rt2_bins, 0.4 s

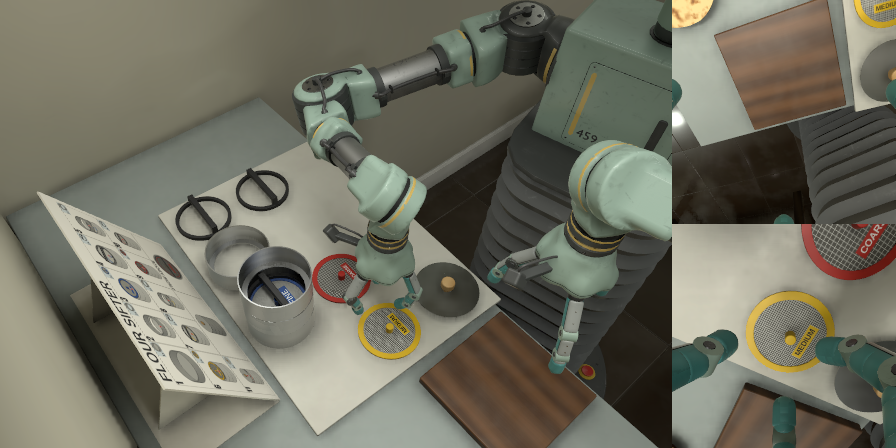R 487 -185 987, 0 0 -100, -96 29 0, 57, tips 0 -44 147, 28 17 147, -29 17 147. L 449 53 1140, 0 0 -100, 0 -100 0, 142, tips 0 82 147, 71 -41 147, -71 -41 147. Base. Camera 942 74 1795, -50 -39 -77, -62 78 1

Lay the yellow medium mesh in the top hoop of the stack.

0 124 135 86 128 128 128 195 128 137 128 125 126 128 131 126 128 128 128 128 128 128 128 0 128 128 128 128 128 128 128 128 128 128 128 128
